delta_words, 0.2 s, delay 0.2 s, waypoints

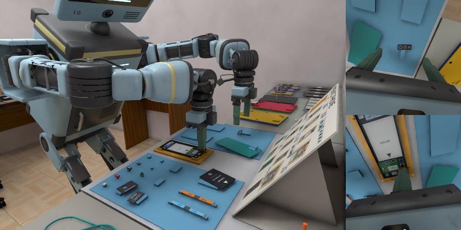R 78 316 656, 0 100 0, 58 0 82, 0. L 244 276 792, 0 100 0, 58 0 82, 100. Base. Camera 1098, -2 31 95, 100 5 0

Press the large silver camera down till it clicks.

R left 2 down 5 near 1 tipaway 0 L left 1 near 1 tipright 1 B500500500
